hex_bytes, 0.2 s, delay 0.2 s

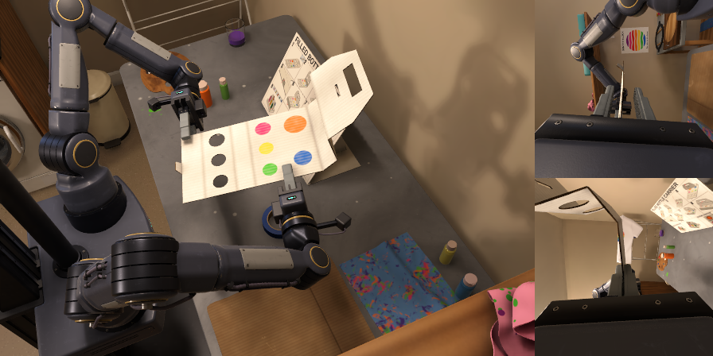R -16 795 613, -13 0 99, 13 99 2, 1. L -248 827 743, 13 0 -99, 13 99 2, 32. Base. Camera 1250, -6 80 60, 100 8 0

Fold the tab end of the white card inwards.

800800800800800800FFF800800800800800800FFF800800800
